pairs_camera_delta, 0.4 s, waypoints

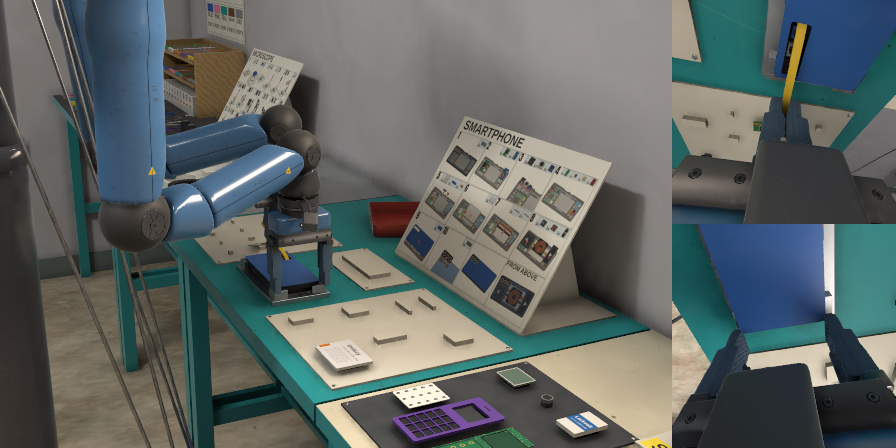R -61 96 1493, 0 95 30, 91 -13 39, 79. L -119 19 1672, -9 87 49, -91 12 -40, 6. Base. Camera 585, 0 -95 -31

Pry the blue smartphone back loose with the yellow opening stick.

R: position x=+3 y=+0 z=-4 rotation rx=+0.0 ry=+0.1 rz=+0.0 grip=-5 | L: position x=-9 y=-18 z=+20 rotation rx=-2.2 ry=+0.7 rz=-1.0 grip=-6 | base forward=+0 left=-1 turn_left=-0.1
